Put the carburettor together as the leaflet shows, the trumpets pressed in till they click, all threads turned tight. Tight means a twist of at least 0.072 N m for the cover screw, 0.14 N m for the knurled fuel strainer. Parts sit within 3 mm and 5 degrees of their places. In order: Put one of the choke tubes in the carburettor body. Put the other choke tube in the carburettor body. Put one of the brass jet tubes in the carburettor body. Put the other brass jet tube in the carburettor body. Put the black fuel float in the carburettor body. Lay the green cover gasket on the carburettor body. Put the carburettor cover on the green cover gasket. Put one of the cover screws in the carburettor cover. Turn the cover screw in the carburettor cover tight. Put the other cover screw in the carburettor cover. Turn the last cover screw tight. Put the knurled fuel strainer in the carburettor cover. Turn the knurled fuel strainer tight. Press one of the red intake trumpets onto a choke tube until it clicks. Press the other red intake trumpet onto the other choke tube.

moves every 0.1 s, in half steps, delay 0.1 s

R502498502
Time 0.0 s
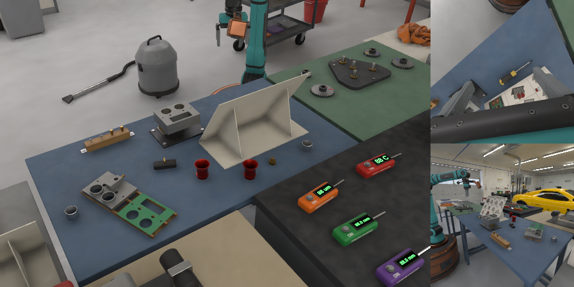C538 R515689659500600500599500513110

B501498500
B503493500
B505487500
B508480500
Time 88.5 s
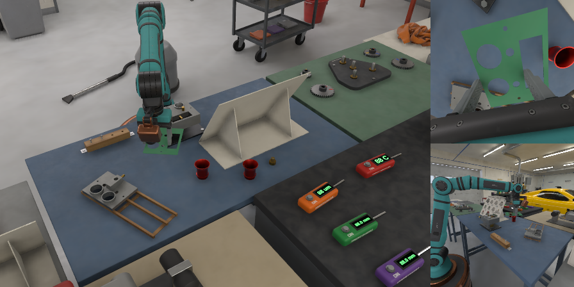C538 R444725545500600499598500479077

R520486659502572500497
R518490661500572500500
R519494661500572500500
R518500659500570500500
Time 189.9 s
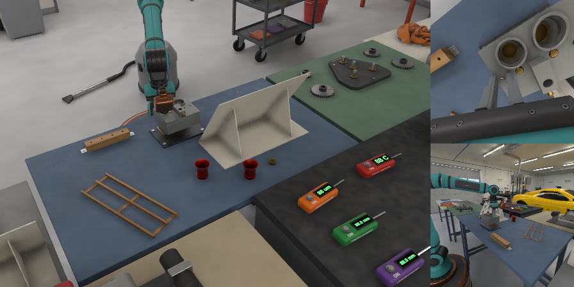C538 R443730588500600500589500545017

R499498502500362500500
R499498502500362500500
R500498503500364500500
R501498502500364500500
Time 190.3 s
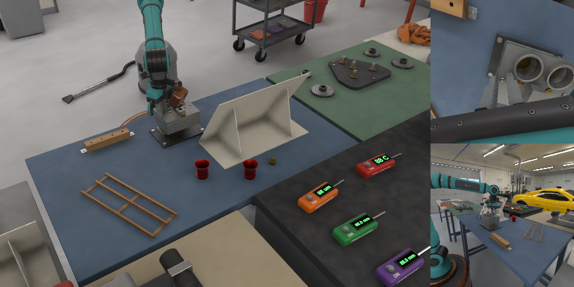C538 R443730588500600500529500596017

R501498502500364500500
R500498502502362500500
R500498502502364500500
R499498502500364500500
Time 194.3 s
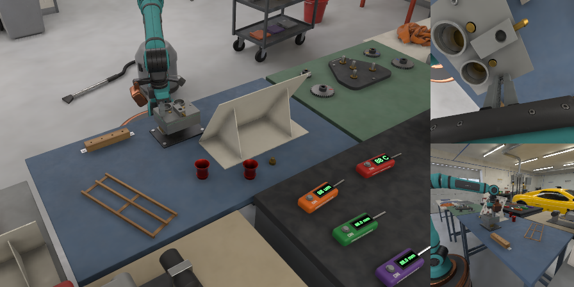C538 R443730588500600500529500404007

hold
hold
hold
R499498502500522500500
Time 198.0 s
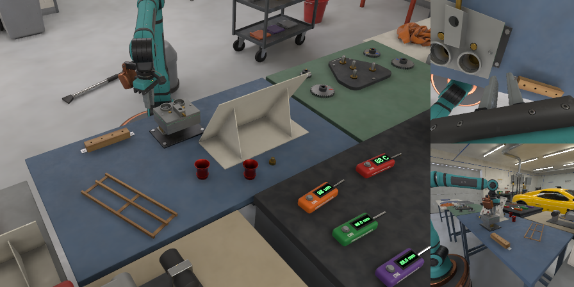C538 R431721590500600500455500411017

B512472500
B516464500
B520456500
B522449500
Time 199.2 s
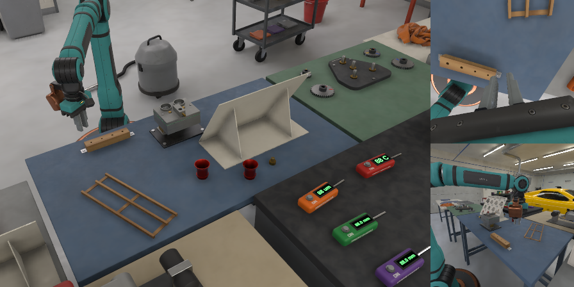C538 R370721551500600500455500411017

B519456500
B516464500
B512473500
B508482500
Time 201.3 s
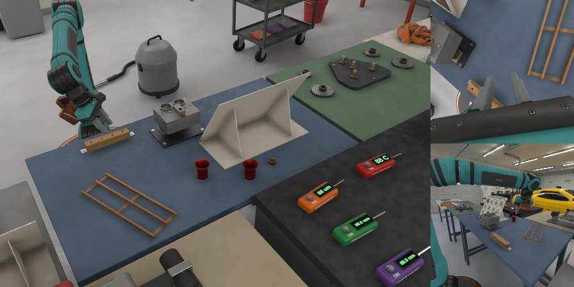C538 R408712544546588513488521403032

R656488513520474458500
R657488513522474459503
R656490513524474460500
R656490512527474460500
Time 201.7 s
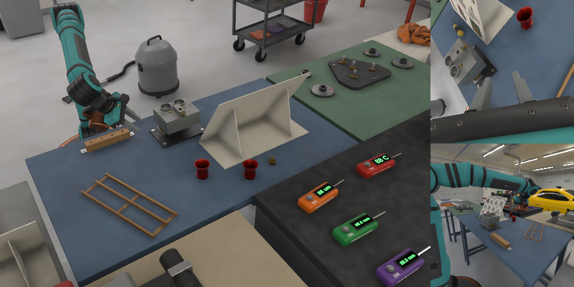C538 R434710545561573531509532406038

R656492513529474461500
R656492513531474463500
R655496516531476467500
R652498517530478472500
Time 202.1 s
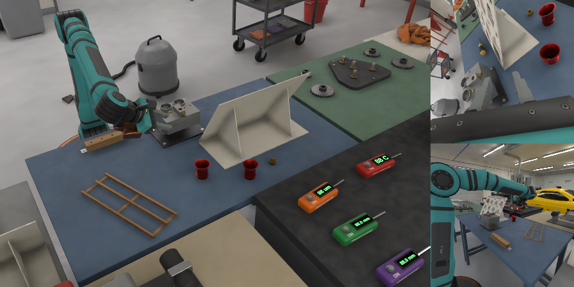C538 R461709547568553551530543415038

R636504519524482477500
R612508519518488484500
R572506513512494490500
R535502508506498494500
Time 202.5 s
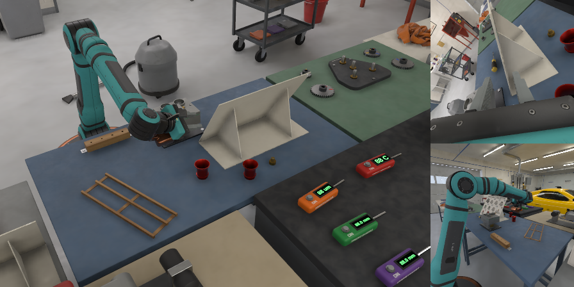C538 R483710550567537564544550425038

hold
hold
hold
hold
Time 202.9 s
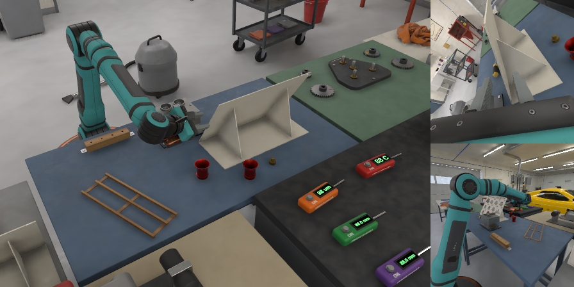C538 R486711551568535565545550426038

hold
R496496500
hold
hold
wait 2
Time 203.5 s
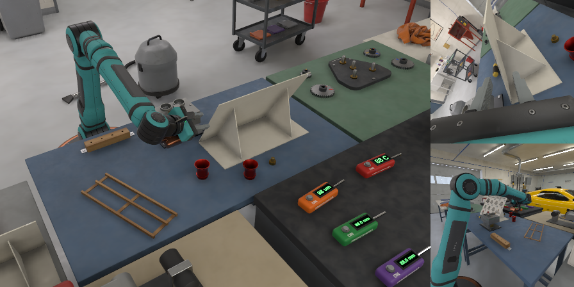C538 R486711550568535565545550426038

R505502515500498500500
R515506525
R523510535500496500500
R525510536
R526510535
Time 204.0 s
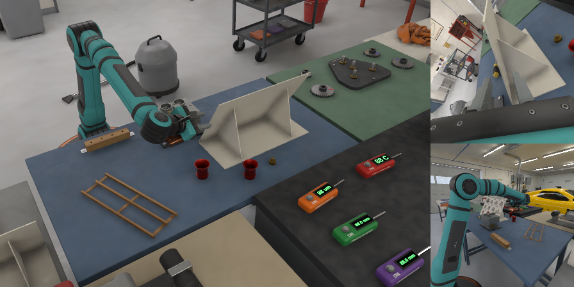C538 R488712554567535566546550427038

R525510532
R526512530
R522512528
R515508521
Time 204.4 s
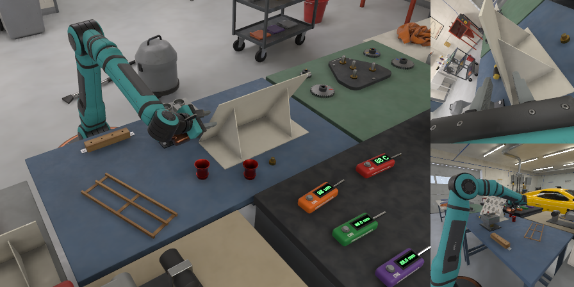C538 R493715559566535566546550427038

R507502511
hold
hold
R499496502500500500462
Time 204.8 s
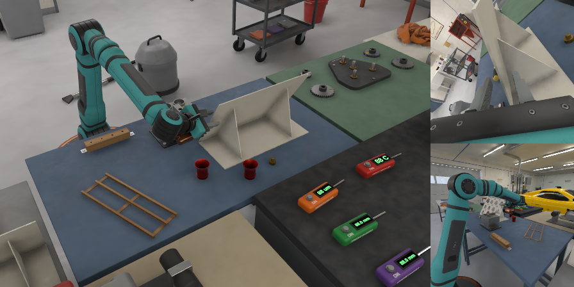C538 R495716561566535566546550427038

hold
hold
hold
hold
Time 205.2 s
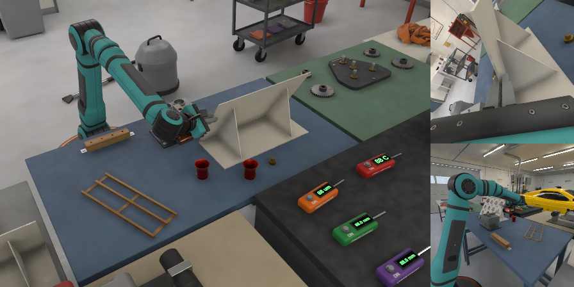C538 R495716561566535566546550427003

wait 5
R496494502
hold
hold
hold
hold
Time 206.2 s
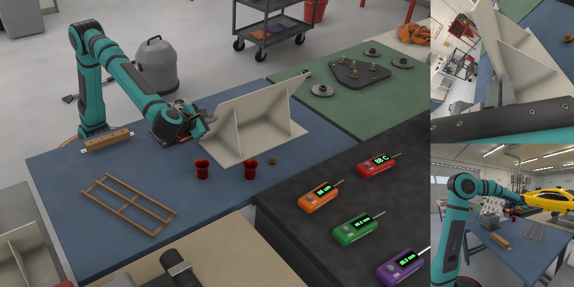C538 R495715561566536566546550427003

R503496507
R510498511501500498500
R521498523
R532496532
R542496543
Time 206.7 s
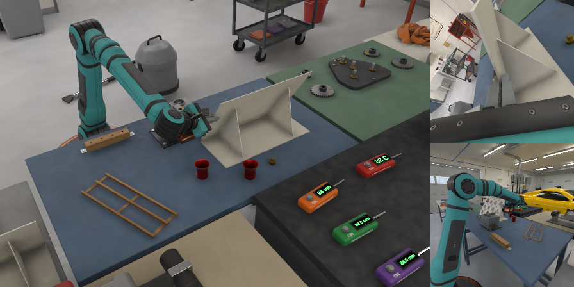C538 R498716564567535566546550427003

R547496549
R550496555
R554496557
R556496558
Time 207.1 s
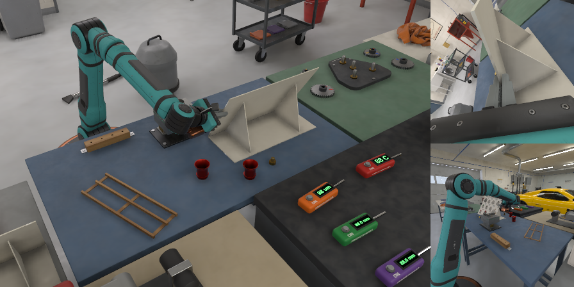C538 R507715573567535566546550426003

R553496554
R548496551
R541496544
R530496535
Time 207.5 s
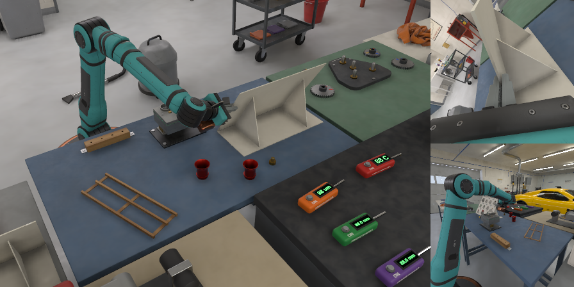C538 R516716581567535566546550427003

R520496524
R512496515
hold
hold
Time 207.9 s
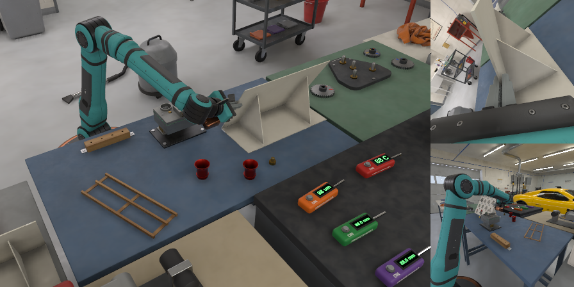C538 R519716584566535566546550427003

R496496502
hold
hold
R496494502501500498537
R494492499
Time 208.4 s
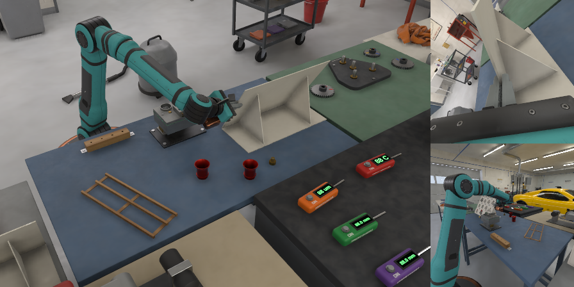C538 R519716584567535566546550427005

R482486487
R467480470
R451472455
R444470450
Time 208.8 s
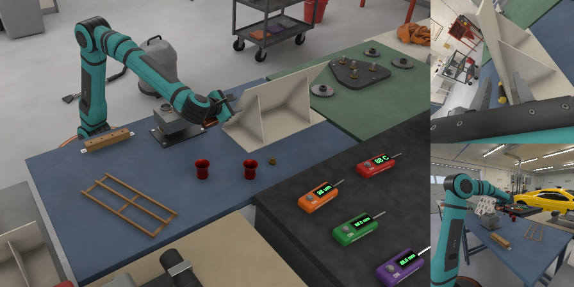C538 R516713581567535566546550427040

R457476463
R477486481
hold
hold
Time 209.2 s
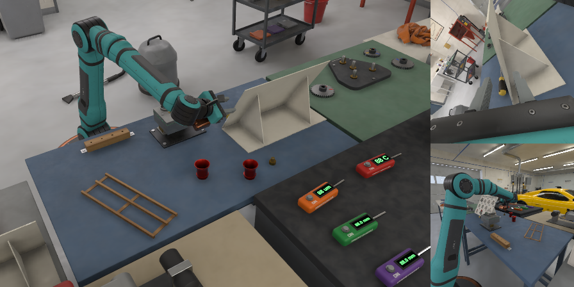C538 R509710575567535566546550427040

hold
R501504477479490489500
R507512452458480476500
R514520438436468463500
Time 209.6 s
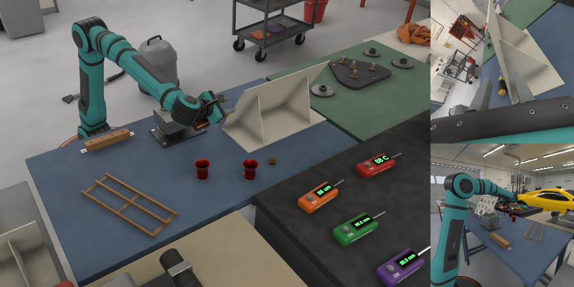C538 R509711573566536566550544425040

R520522446421458455500
R524524455414450452500
R527524462413444451500
R531530463412440452500
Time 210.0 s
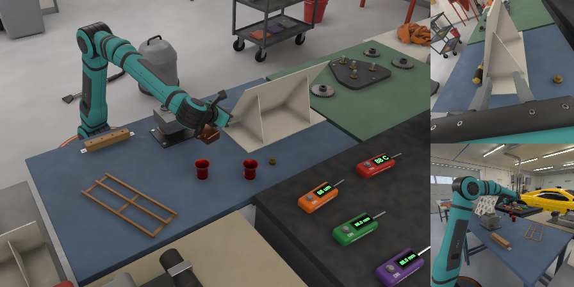C538 R513715564561549562573495432040

R536532465414436455500
R539534468416434456500
R541536470419430457500
R542536470421426458500
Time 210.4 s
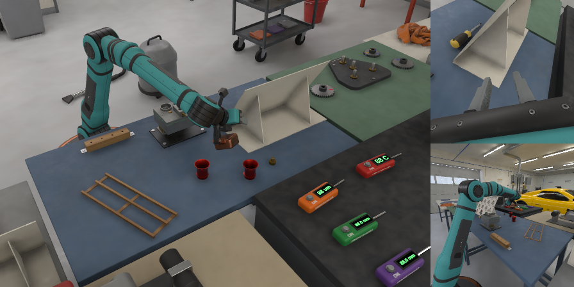C538 R520721557554564556583450477040

R544536472424422461500
R546538474426418464500
R546538475429414466500
R547538480433412469500
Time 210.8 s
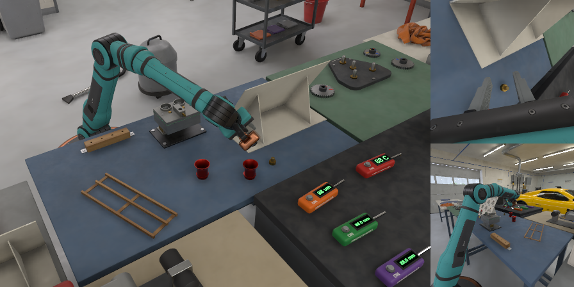C538 R527728552545576547566436540040

R546538480435410470500
R543536482438406474500
R544534485441404476500
R542534486443400481500
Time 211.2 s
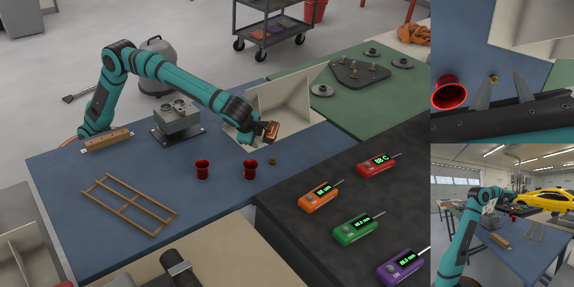C538 R535735549535585538521453586040

R541532488447398482500
R536530490450396486500
R534526493453396488500
R536526499459398491500
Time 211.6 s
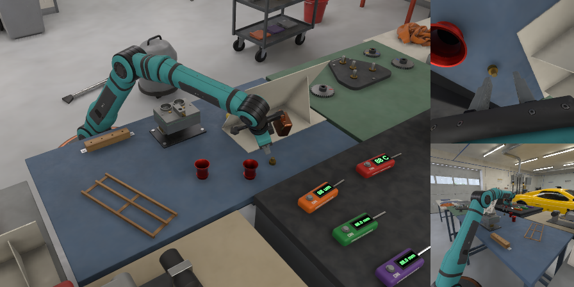C538 R542741546524593528462482591040

R536524500462408494500
R526518501475436497500
hold
hold
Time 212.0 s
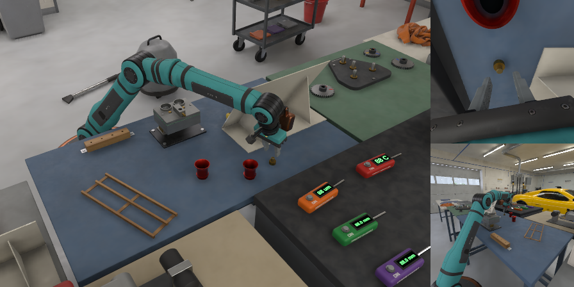C538 R548745546516597519423500564040

hold
hold
R497496502500500500500
R500504503
R500516503
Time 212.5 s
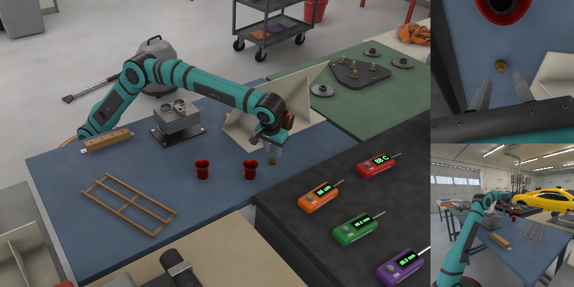C538 R548745546515597519422500562040

R502528503
R500532503
R500532503
R497530502
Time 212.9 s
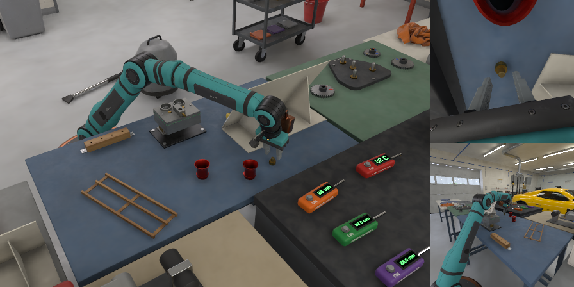C538 R549750546515597519422500562040

R498530501
R498530501
R498524501
hold
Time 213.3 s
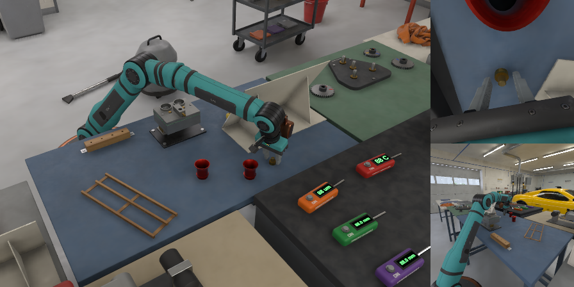C538 R549756546515597519422500562040

hold
R497498502
R497498502500500500460
hold
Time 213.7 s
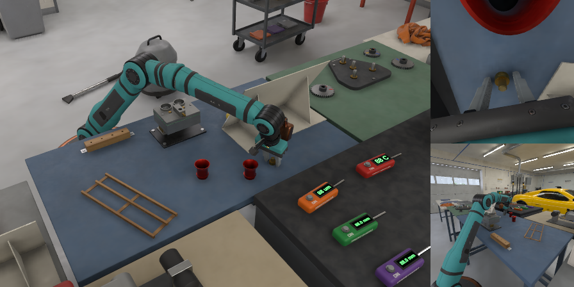C538 R549757546515597519422500562039

hold
R498496501
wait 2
R496458501
R491416502500502500500
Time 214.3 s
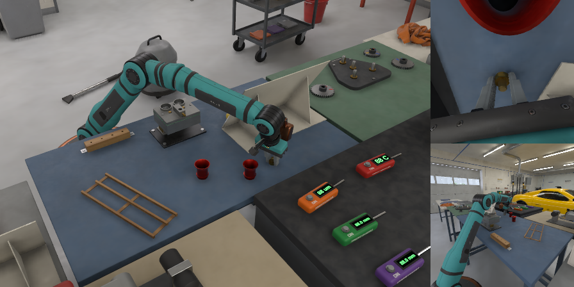C538 R549756546515597519422500562025

R480374501500506500500
R466356502500510500500
R450352502500514500500
R433356501500518500500
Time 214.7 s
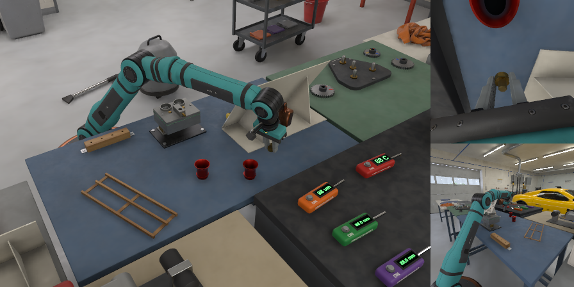C538 R544735546516597518425500566025

R415364503500520500500
R401372502500522500500
R388384504500522500500
R377396505500522500500
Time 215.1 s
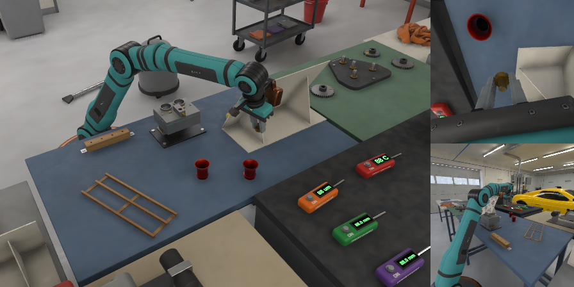C538 R529713547518597516434500575025

R366412504499520501500
R358426505499520502500
R349444504499520502500
R345460505500522500500
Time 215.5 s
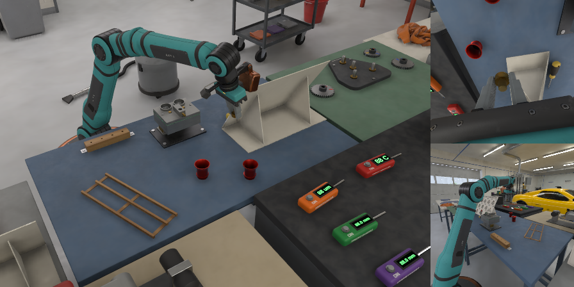C538 R506700547520597514443500582025

R341480505500522500500
R342498505500522500500
R346522504499520502500
R349544503499520502500
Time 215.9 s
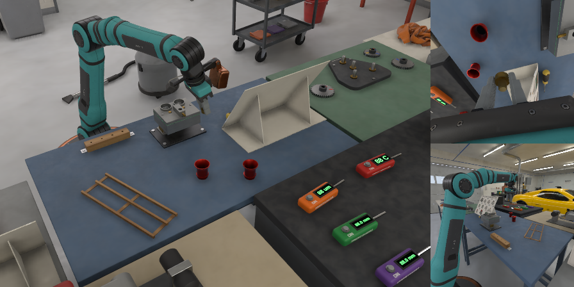C538 R480699547522597511454500589025

R360568504499522502500
R371586505499522502500
R389606503499522502500
R406622503499520502500
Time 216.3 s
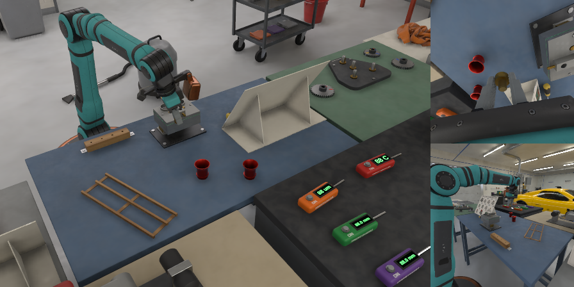C538 R458713548523597508466500594025

R425634502500520500500
R440642503500520500500
R456646501500516500500
R470644502500512500500
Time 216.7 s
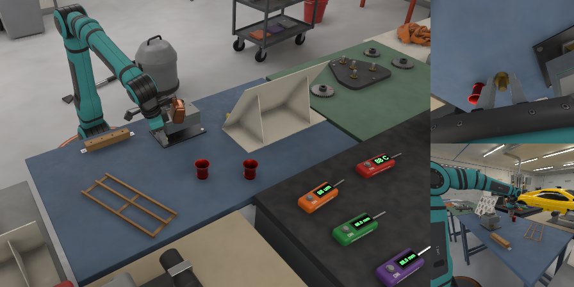C538 R447737548524597506476499597025

R483622502500508500500
R491594502
R495554503498502500500
hold
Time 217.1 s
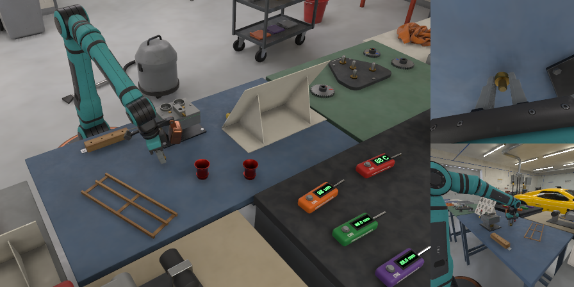C538 R445756548524597505480499598025

hold
hold
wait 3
R498500500
R498504500
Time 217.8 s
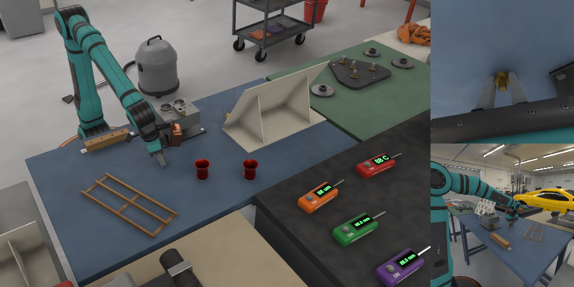C538 R445757548524597505480500598025

hold
R498502502
hold
hold
R498498502500500500513
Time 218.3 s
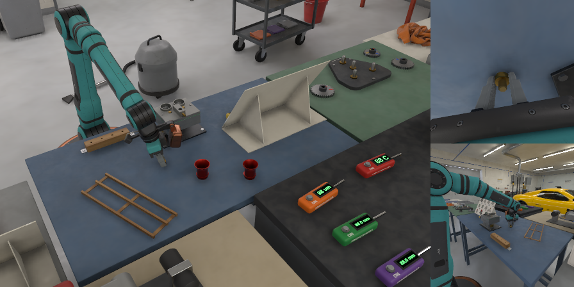C538 R445757548524597505480500598025

hold
R498496502
R498496502
hold
hold
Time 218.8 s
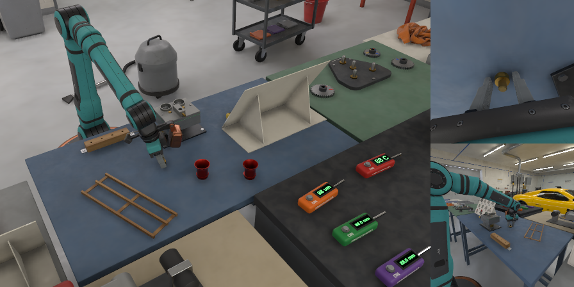C538 R445757548524597505480500598038

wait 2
R500496502503500484500
R502494502506502469500
R502492502510502449500
R504490503513500437500
R504490503514500431500
